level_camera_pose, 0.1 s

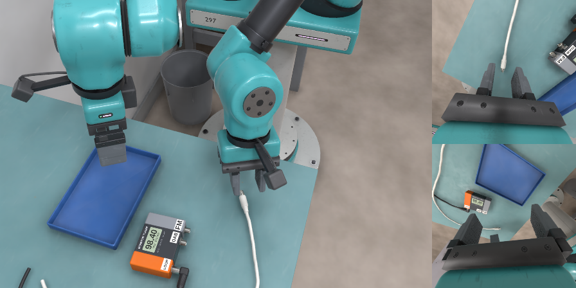R -169 516 416, -8 100 -3, -31 0 95, 94. L 56 635 399, 4 97 -24, -99 0 -16, 34. Camera 716, 0 80 60, 100 0 0
R458629354492600497469500595094 L514659350504597476401500484034

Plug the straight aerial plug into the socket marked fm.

R459630352492599494447501585094 L513665349504597475402500482034
